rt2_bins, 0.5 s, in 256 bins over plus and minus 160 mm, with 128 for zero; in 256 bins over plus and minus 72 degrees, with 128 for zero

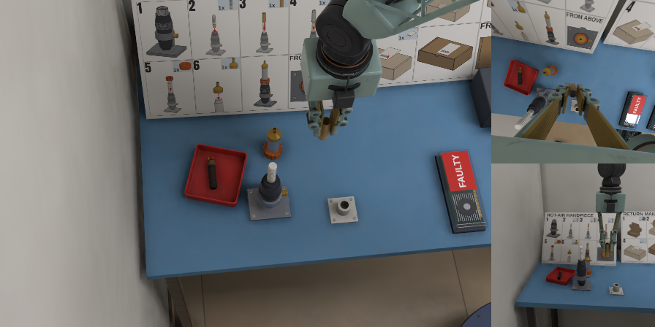R 567 -470 165, 1 -1 -100, -100 0 -1, 19. Camera 792 142 1362, -5 -41 -91, -99 10 1

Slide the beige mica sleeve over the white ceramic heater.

0 165 157 199 128 128 128 233
